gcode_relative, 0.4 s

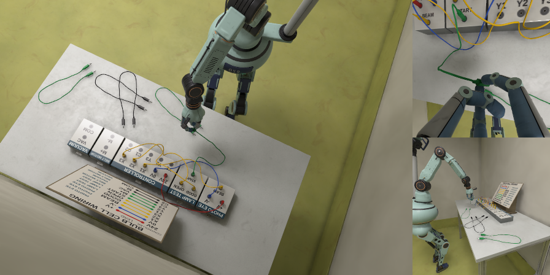R 448 -195 137, 36 12 -93, -69 -64 -35, 17, tips 0 27 99, 11 3 142, -11 3 142. Base. Camera 933 -253 1531, -31 8 -95, -9 99 11

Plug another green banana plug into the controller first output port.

G91 G1 X12.5 Y-39.3 Z8.7 A10.9 B-9.9 C-6.8 S2.3
